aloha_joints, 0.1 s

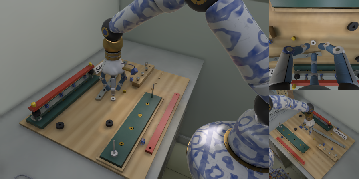R joints -2 41 -12 88 10 53 -75, 578 -58 76, -1 0 -100, 49 87 0, 28, tips 0 -22 147, 19 11 146, -19 11 147. Torso joints 544. Base. Camera 246 485 564, 32 -73 -61, -89 -44 6
[-0.029, 0.713, -0.208, 1.530, 0.175, 0.923, -1.301, 0.20, 0.000, -0.022, 0.147, 0.019, 0.011, 0.146, -0.019, 0.011, 0.147, 0.544, 0.000, 0.000, 0.000]

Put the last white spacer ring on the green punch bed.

[-0.023, 0.727, -0.207, 1.527, 0.176, 0.907, -1.305, 0.20, 0.000, -0.023, 0.147, 0.019, 0.011, 0.146, -0.020, 0.010, 0.147, 0.544, 0.000, 0.000, 0.000]
